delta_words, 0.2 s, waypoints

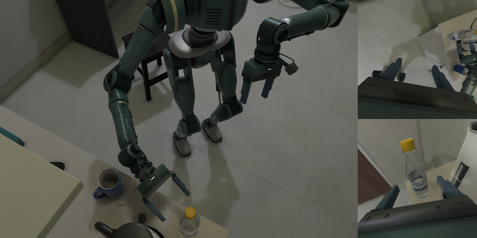R -22 855 238, 67 35 -65, -70 0 -72, 99. L 232 680 526, -8 94 -34, -88 -22 -42, 77. Camera 1787, -1 84 55, 100 1 0

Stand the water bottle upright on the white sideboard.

done
